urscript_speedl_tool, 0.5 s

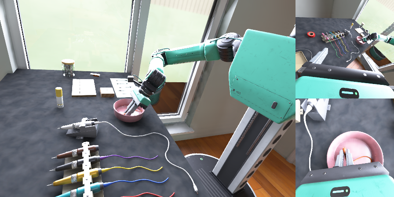R -18 441 629, -48 86 -19, -38 -1 92, 9. L 280 174 128, -73 44 52, 46 -24 86, 110. Camera 1224, 8 48 87, 98 -17 0

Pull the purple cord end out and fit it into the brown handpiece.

speedl(in_tool([0.001, 0.000, -0.004, 0.00, 0.00, 0.01]), a=5) # right
rq_move(206) # right
speedl(in_tool([0.000, 0.000, 0.000, 0.00, 0.00, 0.00]), a=5) # left
rq_move(0) # left
